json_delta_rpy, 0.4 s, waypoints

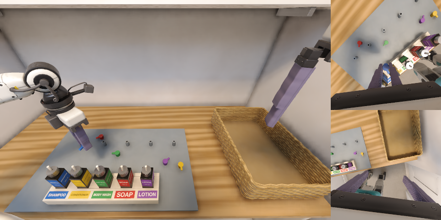R 405 -173 392, 0 0 -100, 0 -100 0, 128. L 331 407 179, 1 0 -100, -23 -97 0, 22. Base. Head 20 37. Camera 152 30 562, 75 27 -60, 34 -94 0

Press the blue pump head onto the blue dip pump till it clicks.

{"right": {"position": {"x": -0.2, "y": 0.0, "z": 0.1}, "rotation": {"roll": -0.1, "pitch": -0.1, "yaw": 0.0}}, "left": {"position": {"x": -83.7, "y": 47.8, "z": 20.8}, "rotation": {"roll": 0.0, "pitch": 0.6, "yaw": 14.6}, "grip": 0.10}}
